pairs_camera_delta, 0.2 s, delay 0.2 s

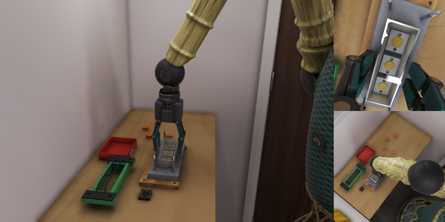R 5 106 919, -1 94 33, 99 6 -13, 60. Camera 1364, 1 -94 -34

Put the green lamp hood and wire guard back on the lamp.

position x=-20 y=-23 z=-28 grip=+5
